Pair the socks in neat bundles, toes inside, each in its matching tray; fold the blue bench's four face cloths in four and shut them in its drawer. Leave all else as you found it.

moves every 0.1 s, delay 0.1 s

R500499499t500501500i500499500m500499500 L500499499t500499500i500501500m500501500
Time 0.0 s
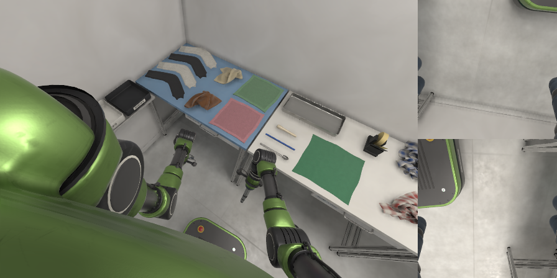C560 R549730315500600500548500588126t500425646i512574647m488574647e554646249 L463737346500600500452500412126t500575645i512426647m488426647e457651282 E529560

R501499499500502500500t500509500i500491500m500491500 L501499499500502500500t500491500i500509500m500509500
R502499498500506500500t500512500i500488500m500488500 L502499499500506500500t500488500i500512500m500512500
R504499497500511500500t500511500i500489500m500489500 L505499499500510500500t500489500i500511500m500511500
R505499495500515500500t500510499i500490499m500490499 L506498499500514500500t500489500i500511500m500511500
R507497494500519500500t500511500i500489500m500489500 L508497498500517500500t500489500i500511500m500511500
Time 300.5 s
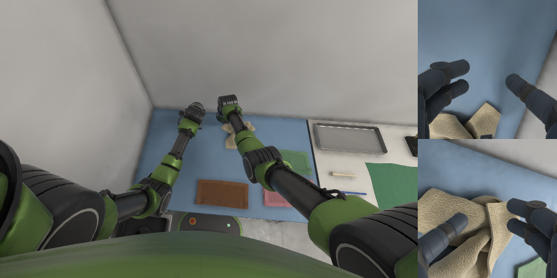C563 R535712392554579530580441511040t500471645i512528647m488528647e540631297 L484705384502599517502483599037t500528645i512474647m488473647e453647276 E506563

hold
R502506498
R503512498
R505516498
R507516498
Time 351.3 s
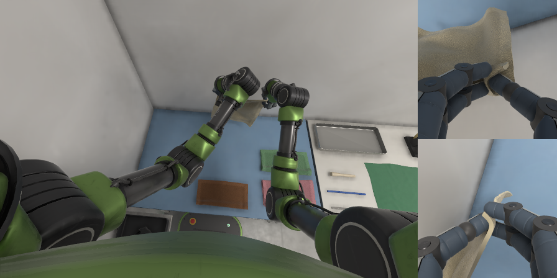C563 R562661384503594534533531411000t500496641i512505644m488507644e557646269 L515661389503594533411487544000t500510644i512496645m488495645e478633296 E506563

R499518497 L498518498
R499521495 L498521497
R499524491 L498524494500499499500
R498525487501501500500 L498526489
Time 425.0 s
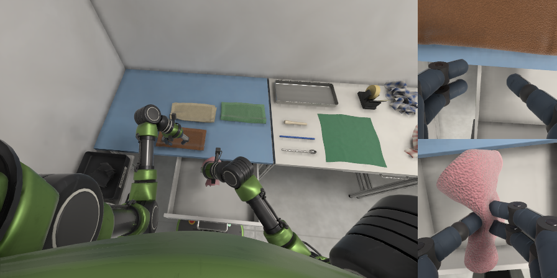C563 R503685307503597526599499490004t500487644i512510645m488507646e568648222 L460691347500600505599500489040t500529645i512472647m488472646e444650261 E506563

R472536465494500501500
R478538466493500502500
R485539468491500503500
R492538471489500504500
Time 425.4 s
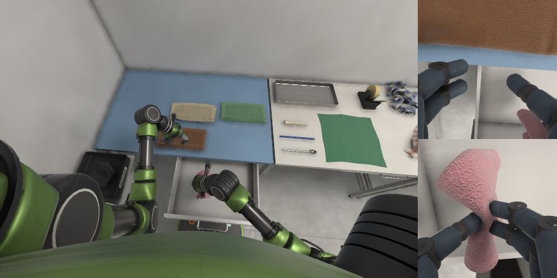C563 R494697296502598519599500490004t500487644i512510645m488507646e572647225 L460691347500600505599500489040t500529645i512472647m488472646e444650261 E506563

R496537475487500504500
R498533480488500504500
R499527485490500504500
R499518489493500503500
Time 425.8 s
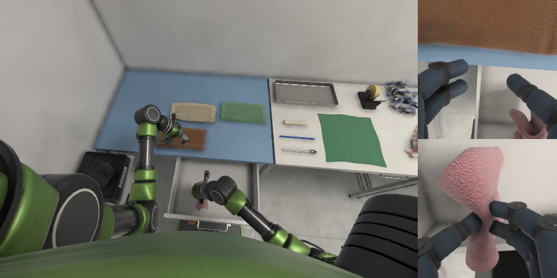C563 R492709288498600506599502490004t500487644i512510645m488507646e573647224 L460691347500600505599500489040t500529645i512472647m488472646e444650261 E506563

R500510494
hold
R500501499499500500500
hold
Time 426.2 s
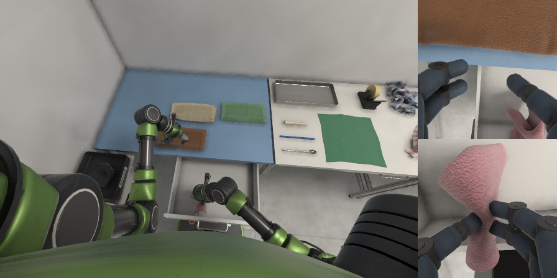C563 R492713286496600501599504490004t500487644i512510645m488507646e573647224 L460691347500600505599500489040t500529645i512472647m488472646e444650261 E506563

hold
R500499499
hold
hold
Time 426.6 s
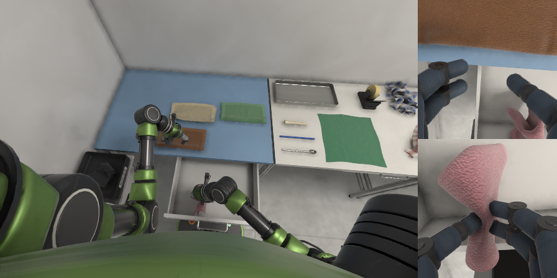C563 R492713286497600500599503490004t500487644i512510645m488507646e572647224 L460691347500600505599500489040t500529645i512472647m488472646e444650261 E506563

hold
hold
R504505500500500502500
R507511501501500504500
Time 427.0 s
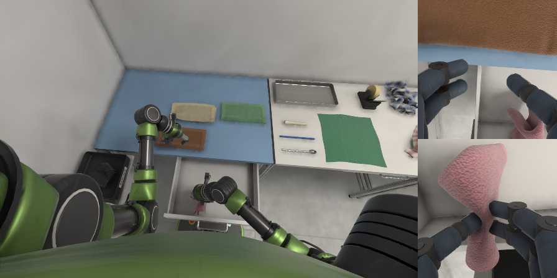C563 R492713286497600500599503490004t500487644i512510645m488507646e572647224 L460691347500600505599500489040t500529645i512472647m488472646e444650261 E506563

R512515500501500505500
R515517500501500506500
R518518499501500507500
R522520498501500508500
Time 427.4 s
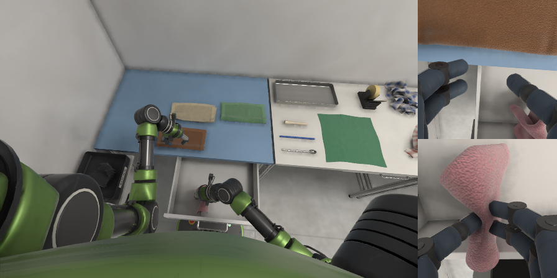C563 R495717286491600501599509490004t500487644i512509645m488507646e573646221 L460691347500600505599500489040t500529645i512472647m488472646e444650261 E506563

R526520497501501509500
R530521496501500509500
R533522495501500509500i500480490
R534522496501500509500
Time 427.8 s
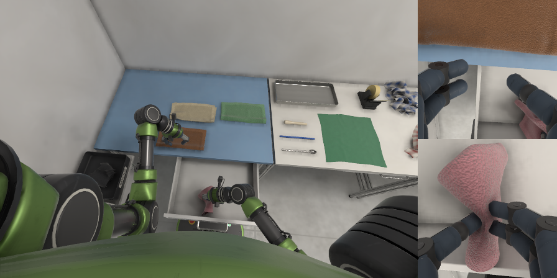C563 R504724286481598502598519490004t500487644i512509645m488507646e572644213 L460691347500600505599500489040t500529645i512472647m488472646e444650261 E506563

R534522496501500509500
R533520496502500509500
R531519496502500509500m500477488
R530518496502500509500
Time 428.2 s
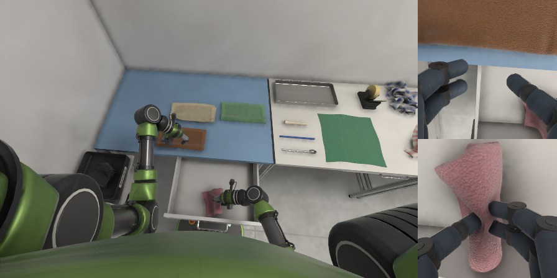C563 R515731285471596503595529490004t500487644i512509644m488507645e562643206 L460691347500600505599500489040t500529645i512472647m488472646e444650261 E506563

R528518497501500508500
R527517497501500508500
R526516497501500508500
R524514497501500508500
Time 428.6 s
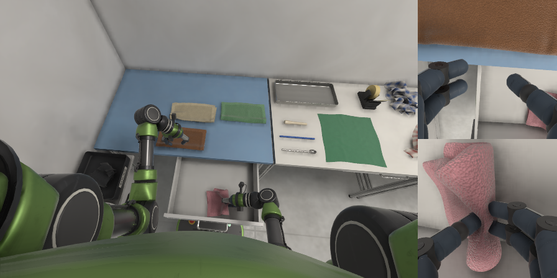C563 R524737284462592504592538491004t500487644i512509644m488507645e549644208 L460691347500600505599500489040t500529645i512472647m488472646e444650261 E506563

R521512498500500507500
R518511497500500506500
R516509498500500506500
R513507497500500506500
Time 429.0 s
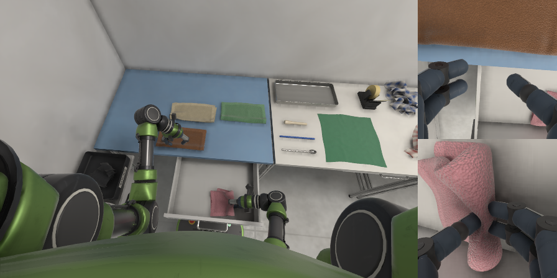C563 R530741283454589505588546491004t500487644i512509644m488507645e543646216 L460691347500600505599500489040t500529645i512472647m488472646e444650261 E506563

R509505499
R505502498500500502500
hold
hold
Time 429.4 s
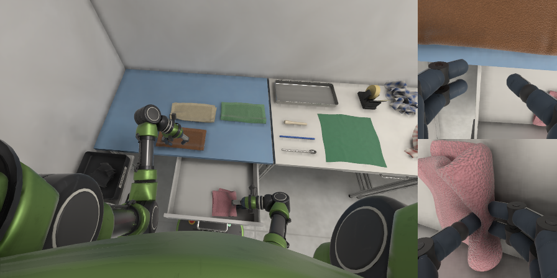C563 R533743283450587505586550491004t500486644i512509644m488507645e542648222 L460691347500600505599500489040t500529645i512472647m488472646e444650261 E506563

R500500499
hold
Rt500526486i500484493m500481490
Rt500512494i500496498m500495496
Rt500495500i500510502m500511501
Rt500489501i500515502m500517501
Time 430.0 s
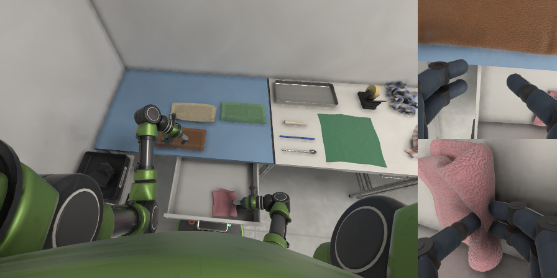C563 R533743283450587505586550491006t500486644i512510645m488508645e542648222 L460691347500600505599500489040t500529645i512472647m488472646e444650261 E506563

Rt500487502i500514502m500518502
Rt500490501i500510501m500512501
Rt500496500i500503500m500504500
Rt500501500
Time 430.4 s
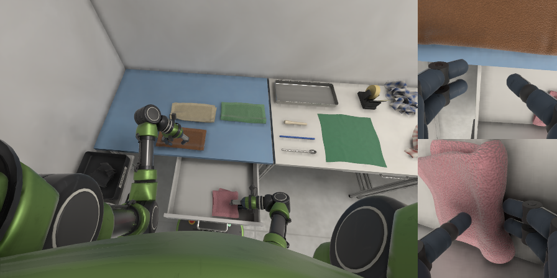C563 R533743283450587505586550491034t500474646i512525647m488525647e542648222 L460691347500600505599500489040t500529645i512472647m488472646e444650261 E506563

Rt500501500m500499500
Rt500501500i500499500m500499500
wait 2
R500498499
R502497499
R503494499
R504491499
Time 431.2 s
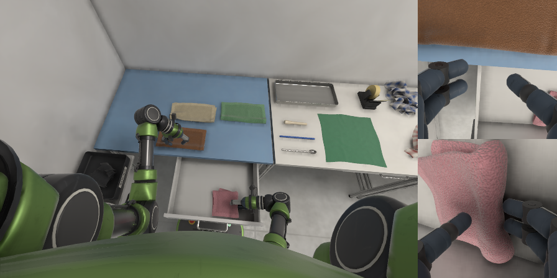C563 R533742283450587505586550491033t500475645i512524646m488524646e542648222 L460691347500600505599500489040t500529645i512472647m488472646e444650261 E506563

R503487499500500499500
R502483500500500496500
R500485500500500496500
R499490500
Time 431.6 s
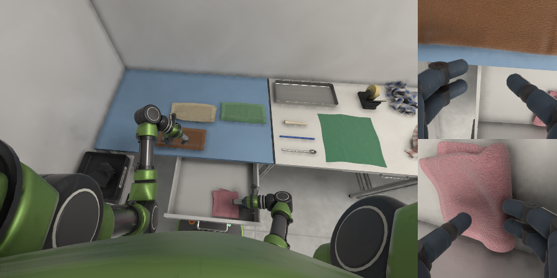C563 R534738283452588505587548491033t500475645i512524646m488524646e540647220 L460691347500600505599500489040t500529645i512472647m488472646e444650261 E506563

R499495500500500498500
hold
R500499499
hold
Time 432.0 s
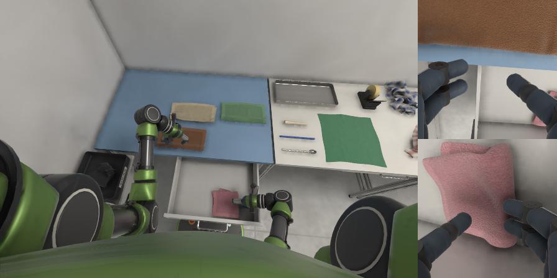C563 R534736283454589505588546491033t500475645i512524646m488524646e540646217 L460691347500600505599500489040t500529645i512472647m488472646e444650261 E506563

hold
R501498506500500501500
R501497513
R502494519
R502491521
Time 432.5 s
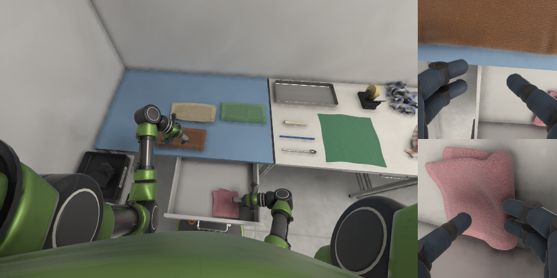C563 R534736285454589505588546491033t500475645i512524646m488524646e541647218 L460691347500600505599500489040t500529645i512472647m488472646e444650261 E506563

R500483524500501495500
R497476526499500489500
R492467527499500485500
R489461526499500483500
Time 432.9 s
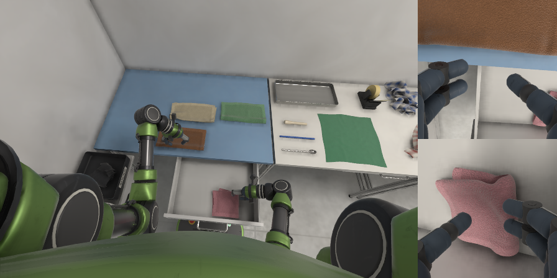C563 R534731293460592504591540491033t500475645i512524646m488524646e544647219 L460691347500600505599500489040t500529645i512472647m488472646e444650261 E506563

R485459522499501482500
R482459519499501482500
R478460516499500482500
R476462512499500484500
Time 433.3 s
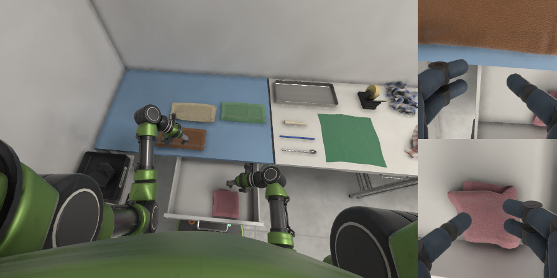C563 R530718301480598502597520490033t500475645i512524646m488524646e551646214 L460691347500600505599500489040t500529645i512472647m488472646e444650261 E506563

R482472508499500489500
hold
R496494501
hold
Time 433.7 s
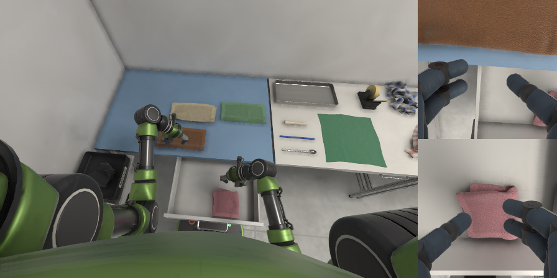C563 R525710304492600501599508490032t500475645i512524646m488524646e557647216 L460691347500600505599500489040t500529645i512472647m488472646e444650261 E506563

R500499499500500500500
hold
R500500499
R501495502501500499500t500492500i500508500m500508500 L501502504t500504500i500496500m500496500
R503487507503500498500 L502507512499500500500
R506475514505500497500 L504512520
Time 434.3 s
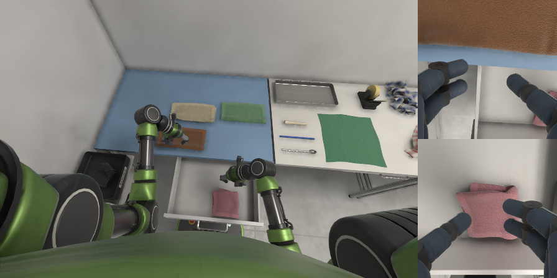C563 R525709304493600501599507490035t500473645i512525647m488525647e557647216 L460691347500600505599500489041t500530645i512472647m488472646e444650261 E506563

R509466521507501496500 L504514524498500500500
R512464529508501495500m500501500 L504515524
R513468535508501494500 L504514523
R514476540506500495500 L504514520499500500500
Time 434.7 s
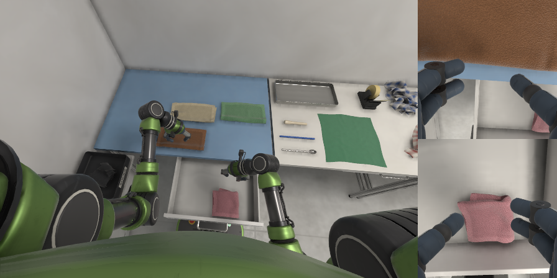C563 R528700310497600507599504489048t500467645i512532647m488532647e557648218 L461695354500600503599500489047t500533645i512468647m488468646e444649269 E506563

R514483543503500497500 L503514517
R515489546500500499500 L502514514498500500500
R515492548498500500500 L502513511
R515494551497500500500 L501513507
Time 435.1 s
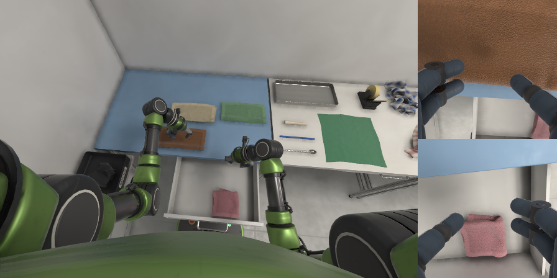C563 R532694324501599512599501489048t500467645i512532647m488532647e555650230 L462700361500600501599500489047t500533645i512468647m488468646e444648275 E506563

R514495552497500500500 L501513504
R514495554497500500500 L500513502
R514496555497500500500 L500512501
R514496558497500500500 L500512501500500500500
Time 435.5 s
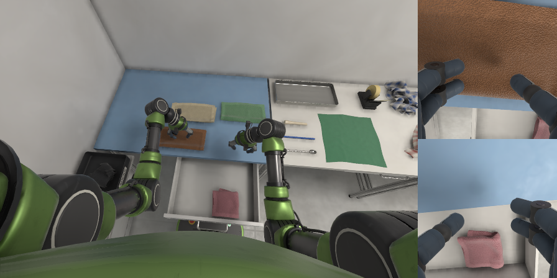C563 R537692341501600508599500489048t500467645i512532647m488532647e554650249 L463705362500600500599500489047t500533645i512468647m488468646e444647277 E506563

R514496560497500500500 L501511501
R514496562497500500500 L501511501
R514497564497500500500 L500510500
R513497562498500501500 L500510500
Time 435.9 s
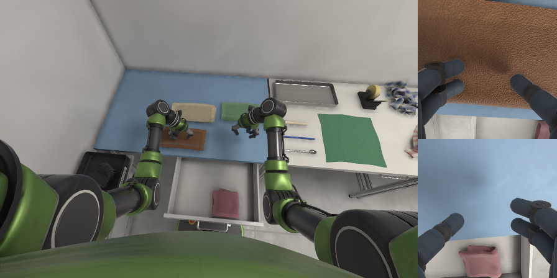C563 R542691360500600504599500489048t500467645i512532647m488532647e555646270 L463709363500600500599500489047t500533645i512468647m488468646e444647278 E506563

R512497559498500501500 L500510499
R511498551 L500509499
R509498541499500500500 L500509499
R506498528 L500507499
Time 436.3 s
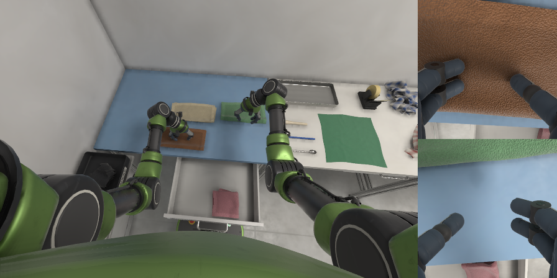C563 R546691380499600501599501489048t500467645i512532647m488532647e558636291 L463712363500600500599500489047t500533645i512468647m488468646e444647278 E506563

R503498515
R501499506
R500499502500500500500 Li500499500
hold
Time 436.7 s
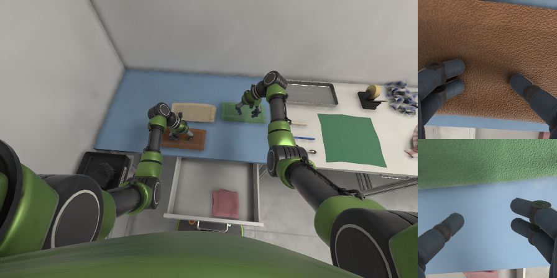C563 R547691388499600500599501489048t500467645i512532647m488532647e558631299 L463713363500600501599500489047t500533645i512468647m488468646e444647279 E506563

Lt500501501m500499501
hold
Lt500497501i500503501m500503501
Lt500495500i500504500m500505500
Lt500495500
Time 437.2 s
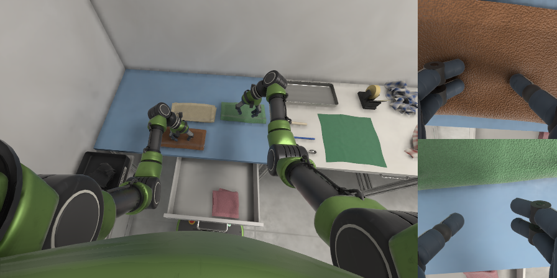C563 R547691388499600500599501489048t500467645i512532647m488532647e558630300 L463713363500600501599500489046t500532646i512469647m488469647e444647279 E506563

Lt500494500i500505500m500505500
Lt500494500m500505500
Lt500494500i500504500
Lt500494500i500504500m500505500
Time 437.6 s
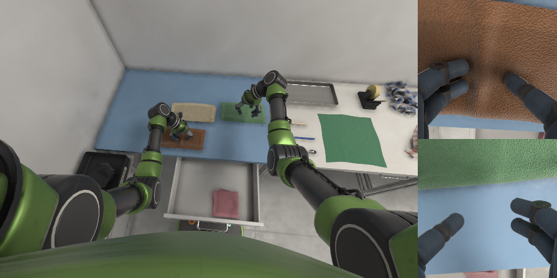C563 R547691388499600500599501489048t500467645i512532647m488532647e558630300 L463713364500600501599500489036t500526646i512473646m488474646e444647279 E506563

Lt500494500i500504500m500505500
Lt500494500i500504500
Lt500494499i500504500m500504500
Lt500495500i500504501m500504501
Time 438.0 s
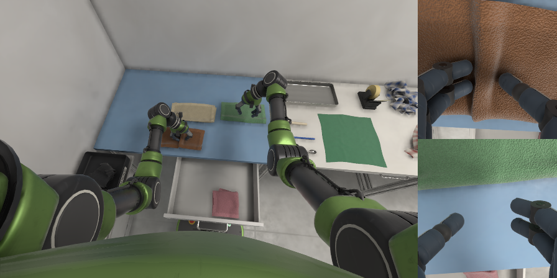C563 R547691388499600500599501489048t500467645i512532647m488532647e558630300 L463713364500600501599500489026t500520646i512477646m488478646e444647279 E506563

Lt500495500i500504500m500504500
Lt500496500i500504500m500505500
Lt500495500i500505500m500505500
Lt500495500m500505500
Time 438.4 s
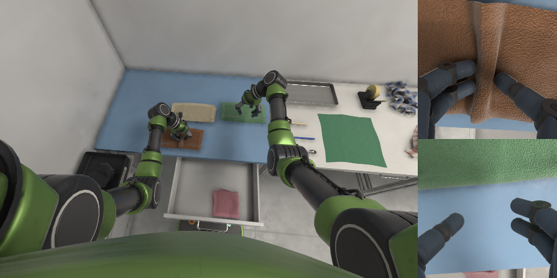C563 R547691388499600500599501489048t500467645i512532647m488532647e559630300 L463713364500600501599500489018t500516646i512480646m488481647e444647279 E506563

Lt500495500i500505500m500505500
Lt500495500i500505500m500505500
Lt500497500i500505500m500505500
Lt500500499i500505500m500506500
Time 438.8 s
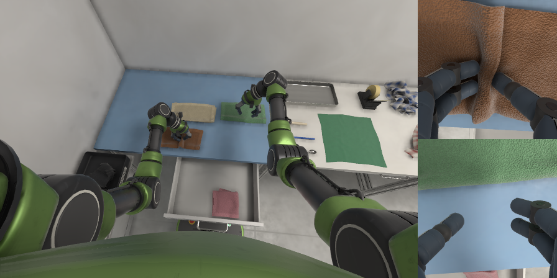C563 R547691388499600500599501489048t500467645i512532647m488532647e558630300 L463713364500600501599500489011t500512646i512484647m488484647e444647279 E506563

Lt500500499i500506499m500506499
Li500506499m500502499
Li500506500
R500500499 Lt500499500
Li500501500m500501500
L500504497499500500500t500487494i500510495m500511496
Lt500476487i500519490m500520491
Lt500469481i500525487m500525488
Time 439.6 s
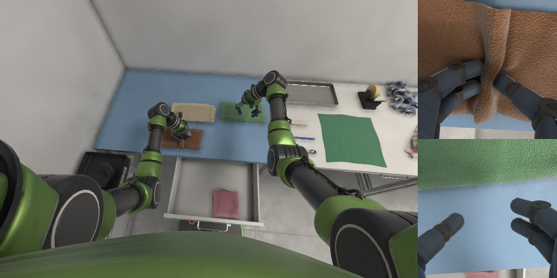C563 R547691388499600500599501489048t500467645i512532647m488532647e559630300 L463713364500600501599500489008t500513645i512488647m488486647e444647279 E506563

Lt500472483
L501502498
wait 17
L500495498
L500486498
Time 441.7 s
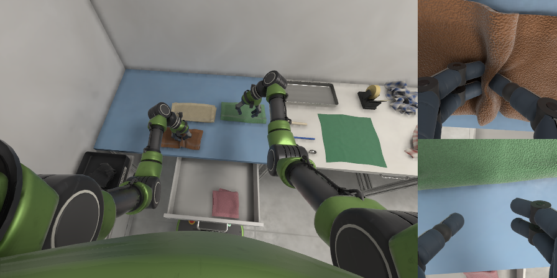C563 R547691388499600500599501489048t500467645i512532647m488532647e559630300 L463714363500600500599500489003t500509643i512489646m488489645e444647279 E506563

L500479498
L500473499
L500471498
L500470499
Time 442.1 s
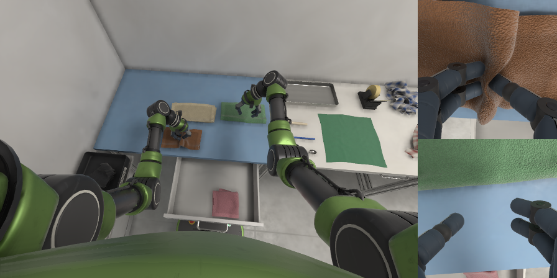C563 R547691388499600500599501489048t500467645i512532647m488532647e559630299 L463708363500600500599500489002t500509643i512489646m488490645e444647278 E506563

L500469498501500500500
L501468498502500500500
L501466497503500500500
L501465496504500500500
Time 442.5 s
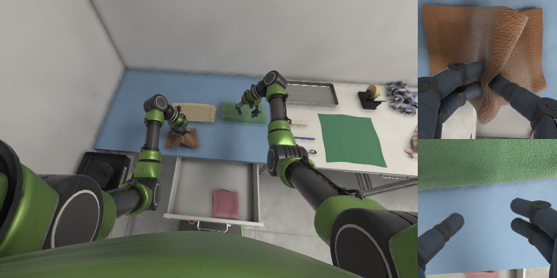C563 R547691388499600500599501489048t500467645i512532647m488532647e559631299 L463698363500600501599500489002t500509643i512489646m488490645e444647277 E506563

L502464495504500499500
L502463495504500499500
L503462495504500499500
L503463495
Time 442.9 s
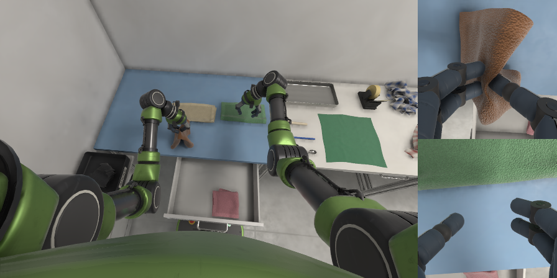C563 R547691388499600500599501489048t500467645i512532647m488532647e559630299 L463687362501600506599500489002t500509643i512489646m488490645e444648275 E506563

L502473495502500500500
R500499499 L501484497
hold
L500498499
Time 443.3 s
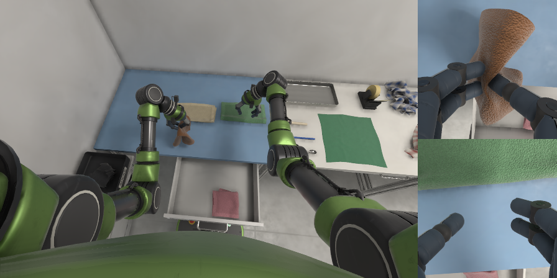C563 R547691388499600500599501489048t500467645i512532647m488532647e559630299 L464677361501600508599500489002t500509643i512489646m488490645e445648275 E506563

hold
hold
hold
hold
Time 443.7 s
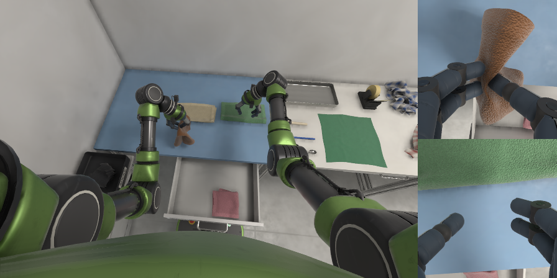C563 R547691388499600500599501489048t500467645i512532647m488532647e559630299 L464677361501600508599500489002t500509643i512489646m488490645e445648275 E506563

hold
hold
hold
hold
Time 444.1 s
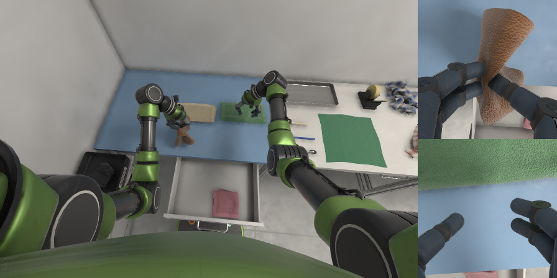C563 R547691388499600500599501489048t500467645i512532647m488532647e559630299 L464677361501600508599500489002t500509643i512489646m488490645e445648275 E506563

hold
hold
hold
hold
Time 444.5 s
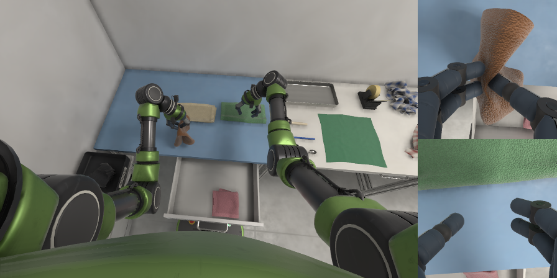C563 R547691388499600500599501489048t500467645i512532647m488532647e559630299 L464677361501600508599500489002t500509643i512489646m488490645e445648275 E506563

hold
hold
hold
hold
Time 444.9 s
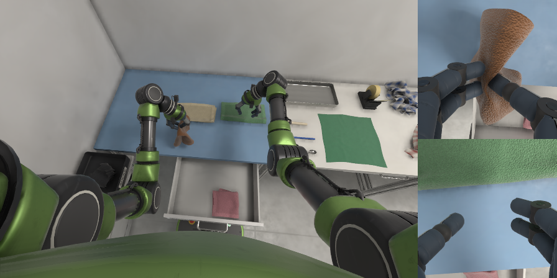C563 R547691388499600500599501489048t500467645i512532647m488532647e559630299 L464677361501600508599500489002t500509643i512489646m488490645e445648275 E506563

hold
hold
hold
hold
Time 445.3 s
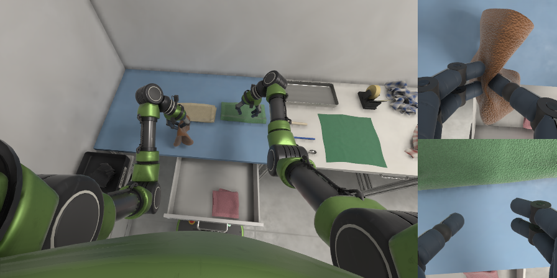C563 R547691388499600500599501489048t500467645i512532647m488532647e559630299 L464677361501600508599500489002t500509643i512489646m488490645e445648275 E506563

hold
hold
hold
hold
